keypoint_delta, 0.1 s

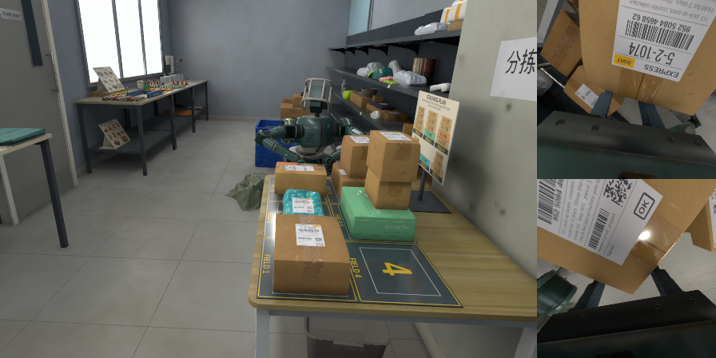R 217 837 2076, -5 100 2, -30 1 -96, 76. L 422 837 2114, 14 98 -12, -50 17 85, 44. Base. Camera 1307, 1 34 94, 100 -3 0

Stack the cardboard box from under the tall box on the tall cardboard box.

R506496509500500493505500503 L489495500497500492490500499
